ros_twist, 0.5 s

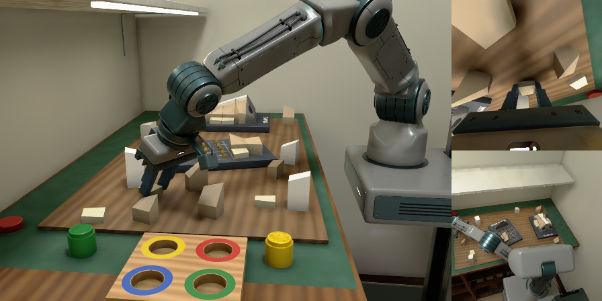R 601 401 38, 42 -27 -87, 54 84 1, 34. Base. Camera 372 1103 334, 13 -95 -30, -99 -13 0

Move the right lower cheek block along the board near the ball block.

twist: {linear: {x: 0.001, y: 0.000, z: -0.018}, angular: {x: 0.00, y: 0.00, z: 0.00}}
gripper: {position: 0.000}
cmd_vel: {linear: {x: 0.000, y: 0.000}, angular: {z: 0.000}}
